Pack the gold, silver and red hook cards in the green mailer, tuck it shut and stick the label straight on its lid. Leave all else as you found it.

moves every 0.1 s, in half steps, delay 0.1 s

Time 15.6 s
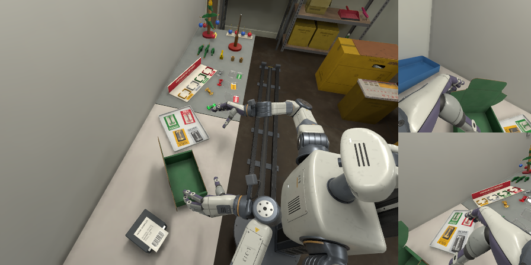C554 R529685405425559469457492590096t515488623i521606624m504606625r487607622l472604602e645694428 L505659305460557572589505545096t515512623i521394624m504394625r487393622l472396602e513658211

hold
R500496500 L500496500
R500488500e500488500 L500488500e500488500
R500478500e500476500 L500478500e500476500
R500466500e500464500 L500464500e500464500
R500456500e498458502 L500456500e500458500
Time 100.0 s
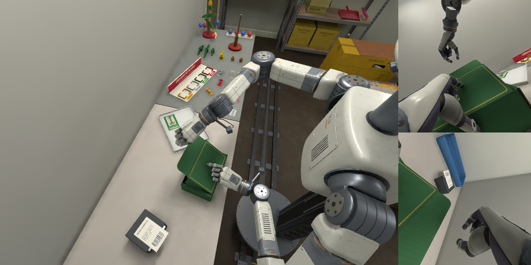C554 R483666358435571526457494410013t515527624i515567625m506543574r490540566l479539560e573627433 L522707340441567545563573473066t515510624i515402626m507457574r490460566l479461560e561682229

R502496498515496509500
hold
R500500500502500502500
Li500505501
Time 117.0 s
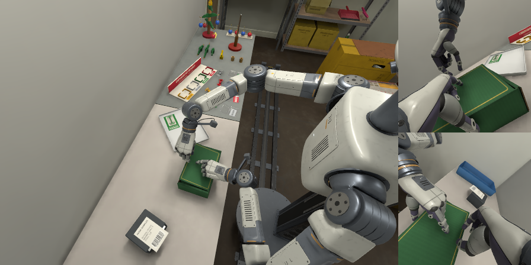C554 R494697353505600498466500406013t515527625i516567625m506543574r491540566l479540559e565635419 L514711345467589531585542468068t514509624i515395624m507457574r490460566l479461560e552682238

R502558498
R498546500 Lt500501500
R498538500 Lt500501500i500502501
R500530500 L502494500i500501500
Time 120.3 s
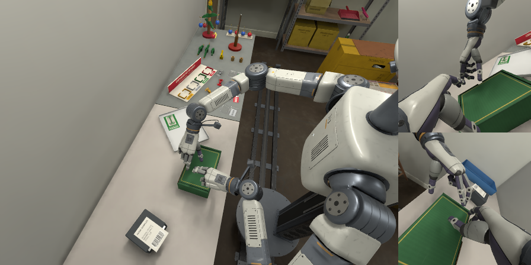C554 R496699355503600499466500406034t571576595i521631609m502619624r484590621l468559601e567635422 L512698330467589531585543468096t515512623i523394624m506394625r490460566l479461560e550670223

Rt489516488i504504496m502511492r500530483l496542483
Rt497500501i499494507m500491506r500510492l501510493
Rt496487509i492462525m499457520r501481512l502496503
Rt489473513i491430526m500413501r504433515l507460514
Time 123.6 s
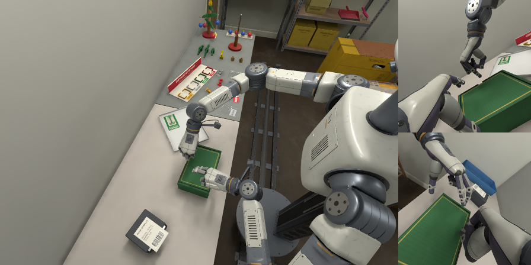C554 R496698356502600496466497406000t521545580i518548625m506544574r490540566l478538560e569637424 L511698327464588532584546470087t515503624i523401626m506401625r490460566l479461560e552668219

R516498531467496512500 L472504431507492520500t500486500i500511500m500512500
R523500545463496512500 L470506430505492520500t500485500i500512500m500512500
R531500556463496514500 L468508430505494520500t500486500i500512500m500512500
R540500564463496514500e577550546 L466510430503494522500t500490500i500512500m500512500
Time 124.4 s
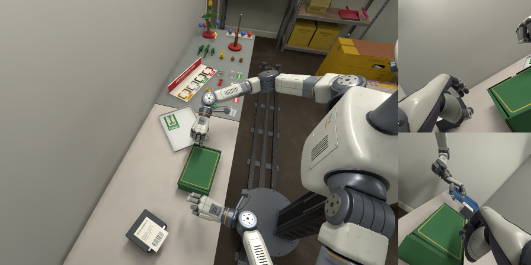C554 R509698374487586451476449417000t521545580i518548625m506544574r490540566l478538560e597657439 L497701301439573531571568480028t515474624i523431625m506431625r490460566l479461560e558652204

R540508538478498507500 L460518432493494518500t500498499
R521504519 L460518434491494519500t501492498i500506499m500506499r500500498l500500498
L460520434491494517500t500499500i500501500m500501500r499500500l500501500
L458522436487494517500t500495499i500503499m500502499r500500499l500500499
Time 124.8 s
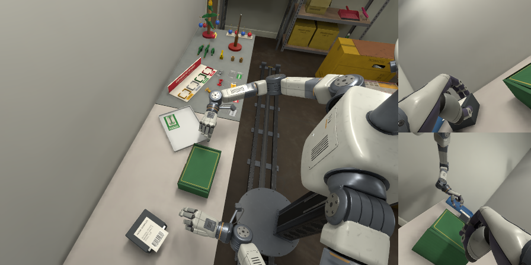C554 R515699380483579441479438424000t521545580i518548625m506544574r490540566l478538560e603661441 L489704288429566525563575479020t516470623i523435625m506434625r490460565l479461559e559648202

L458524436487494517500t500502501i500501500m501500500r500500501l500500501
L458524438485494517500t500503501i500499500
L461524440485494515500m500499501
L463522448485494513500
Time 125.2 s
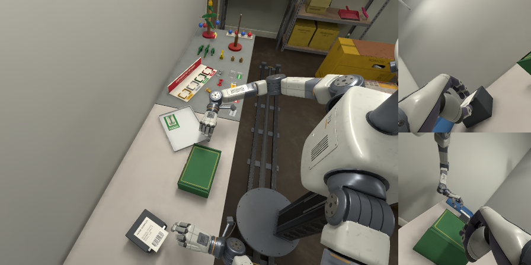C554 R515699380483579441479438424000t521545580i518548625m506544574r490540566l478538560e603661440 L480708275421559517555580474022t515472624i523435625m507434625r490460566l479461559e559648201

L470518458487496511500
L481510475
L493504488
L500500498500500502500
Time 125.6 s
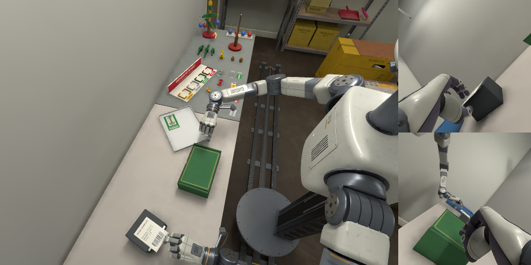C554 R515699380484579441479439424000t521545580i518548625m506544574r490540566l478538560e603661440 L475711268418556511550581469024t515473624i523434625m506433625r490460566l479461559e559649202

hold
hold
hold
L488500505
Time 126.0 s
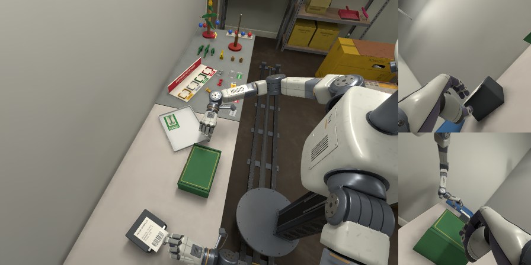C554 R515699380484579441479439424000t521545580i518548625m506544574r490540566l478538560e603661440 L475711267417555511550581469024t515473624i523434625m506433625r490460566l479461559e559649202

L476500509
L468498510
L468500510
L470500508
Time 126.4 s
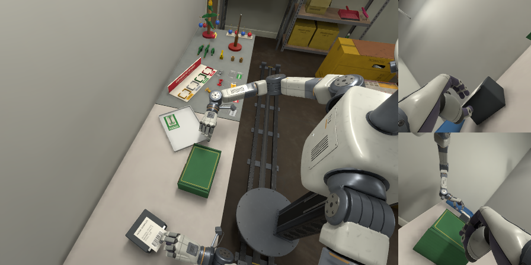C554 R515699380484579441479439424000t521545580i518548625m506544574r490540566l478538560e603661440 L470711269417555511550581469024t515473624i523434625m506433625r490460566l479461559e558652204

L474500507
L484500505
hold
hold
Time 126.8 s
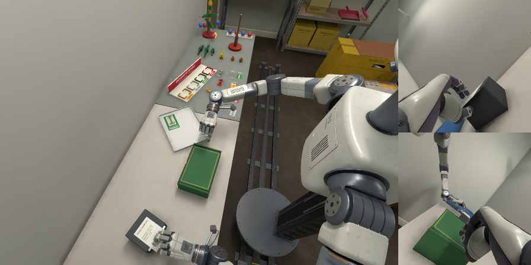C554 R515699380484579441479439424000t521545580i518548625m506544574r490540566l478538560e603661440 L467711270417555511550581469024t515473624i523434625m506433625r490460566l479461559e557653205

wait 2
Lt500495500i500504500m500505500
hold
Lt500495500i500504500m500505500
Lt500496500i500504500m500505500
Lt500496500i500504500m500505500
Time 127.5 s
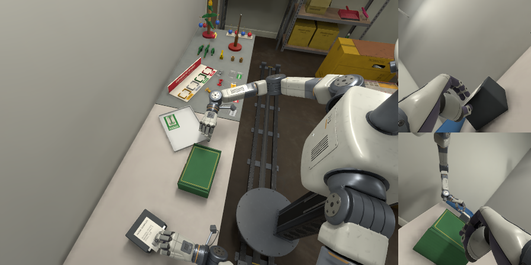C554 R515699380484579441479439424000t521545580i518548625m506544574r490540566l478538560e603661440 L467711270417555511550581469014t515468624i523438625m506439625r490460566l479461559e557653205

Lt500496500i500504500m500505500
Lt499496500i500504500m500505500
Lt499496500i500504500m500505500
Lt500495500i500499500m500505500
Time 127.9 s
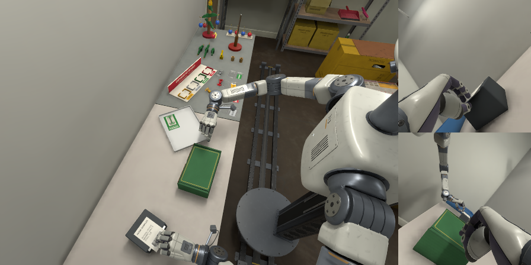C554 R515699380484579441479439424000t521545580i518548625m506544574r490540566l478538560e603661440 L467711270417555511550581469005t515463625i524442626m506445626r490460566l479461559e557653205

Lt501496498i500502499m500502498
Lt501491497i499505498m500504497r500500498l500500498
Lt501487495i499507498m499507496r500500497l501500497
Lt501489496m499508496r500500497
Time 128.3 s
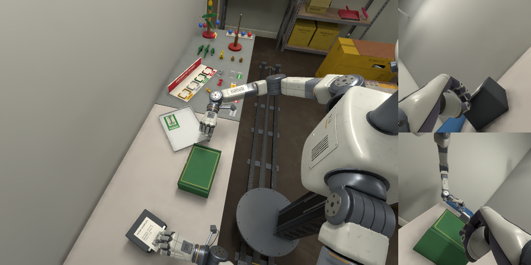C554 R515699380484579441479439424000t521545580i518548625m506544574r490540566l478538560e603661440 L467710270417555511549581469001t515460624i524443625m507445626r490460565l478461558e557653205

Lr500500497l501499497
L500502500t501491497i498507498r500500497
L500484500t501492497i498507497r500500497l500499498
L500462500r500500497l500500498
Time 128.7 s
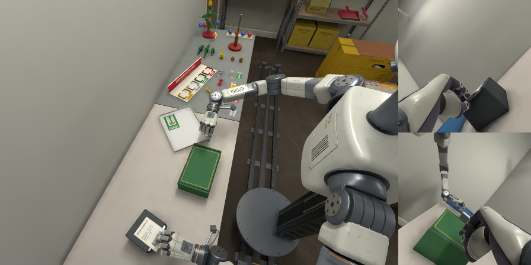C554 R515699380484579441479439424000t521545580i518548625m506544574r490540566l478538560e603661440 L467710270417554511549581469000t515458623i523444625m506446625r490460561l479460555e557653205

L502442500t501491497m500507497l500500498
L502432498r500499497l500499498
L502430500t500495499i500503500m500503499l500499498
L500434500t500495498
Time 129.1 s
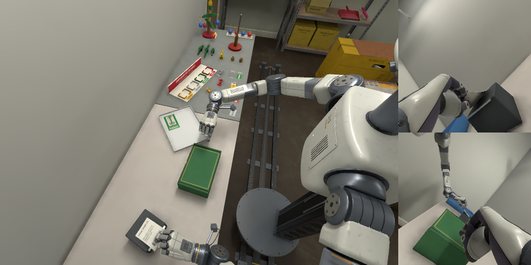C554 R516699380484579441479439424000t521545580i518548625m506544574r490540566l478538560e603661440 L467699270417555511550581469000t515458623i523446624m506448625r490459558l479459552e556643201

L498440500i500503499r499499499l500499499
L500448500
L500468500t500493498m500504498r500498499
L500486500
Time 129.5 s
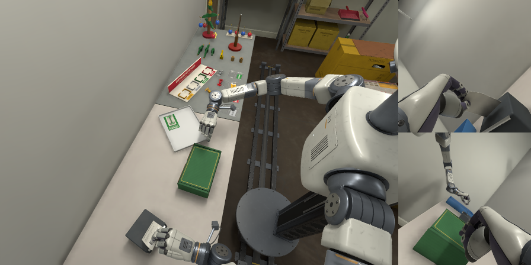C554 R515699380484579441479439424000t521545580i518548625m506544574r490540566l478538560e603661440 L467688270417555511550581469000t515459623i523446625m506448625r490458556l478458551e556635199

hold
hold
hold
L511494521502508502500
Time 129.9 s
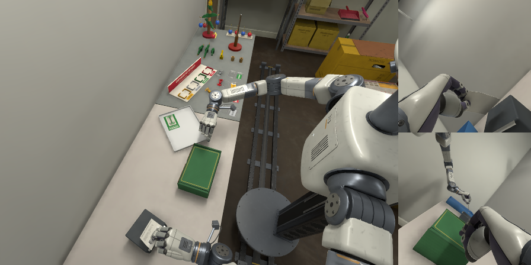C554 R515699380484579441479439424000t521545580i518548625m506544574r490540566l478538560e603661440 L467687270417555511550581469000t516458624i523446625m507448625r490457556l478458551e555635199

L520488543504518504500
L532482568506530504500
L536480578506536506500
L541482584508540506500
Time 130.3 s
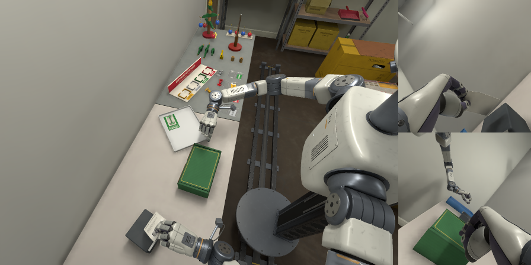C554 R515699380484579441479439424000t521545580i518548625m506544574r490540566l478538560e603661440 L471684280419553524544583465000t516458624i523446625m507448625r490457556l478458551e555636199

L541484584508540506500t499492497i499505499m499505498
L539486582506540504500t499491497m499506498e490514509
L539488580506542504500t500490496i499506498m499506497
L536492576506542504500t500489496
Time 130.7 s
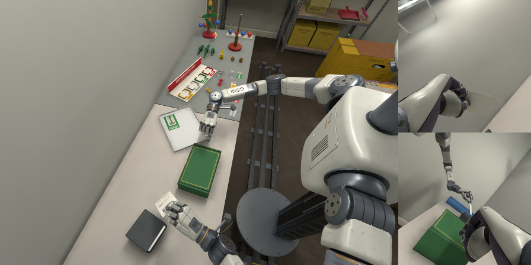C554 R515699380484579441479439424000t521545580i518548625m506544574r490540566l478538560e603661440 L479681297426548547530586459000t515459624i523447625m506448625r490457556l478458551e554639200

L536496572506542504500m499506497
L534498570506540502500
L536502568504542502500
L534504566504542502500
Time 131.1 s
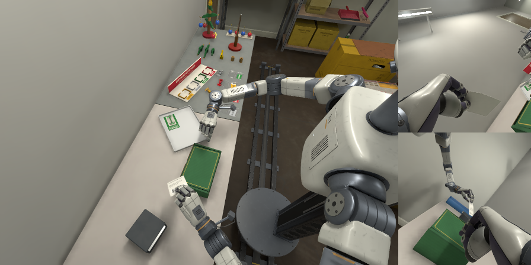C554 R515699380484579441479439424000t521545580i518548625m506544574r490540566l478538560e603661440 L487680312441545568517588456000t515459624i524447625m506448625r490457556l478458551e551645204

L532506562504542502500
L532510562504542502500
L531512560502542502500
L531514558502542502500
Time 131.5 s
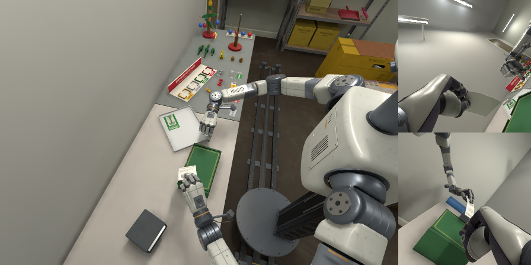C554 R515699380484579441479439424000t521545580i518548625m506544574r490540566l478538560e603661440 L494682325462542582503590456000t515459624i524447625m506448625r490457556l478458551e545649210

L529516554500542500500
L527522551500538500500
L525526545500536500500
L520534531500526500500
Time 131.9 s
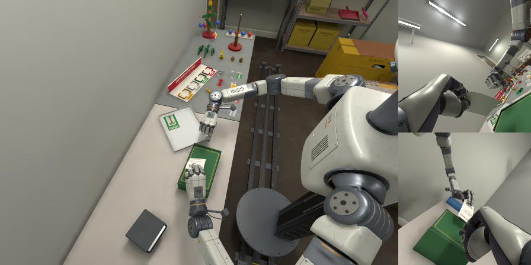C554 R515699380484579441479439424000t521545580i518548625m506544574r490540566l478538560e603661440 L501685336485541590490590457000t515459624i524447625m506448625r490457556l478458551e537652219

L511538515500518500500
L504544504
R500500494 L500544500
R492504472e488500495 L500544496e497516516
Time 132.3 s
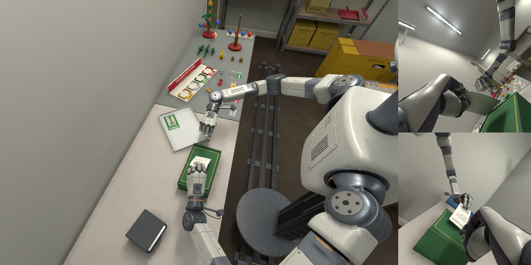C554 R515699380484579441479439424000t521545580i518548625m506544574r490540566l478538560e603661440 L503693339495541591486590458000t515459624i524447625m506448625r490457556l478458551e535656225

R485508445e477506483 L498542496500500500500
R477512417e466512472 L498542494
R475512405e462518462 L498540496
R477512415e466516464 L500526496
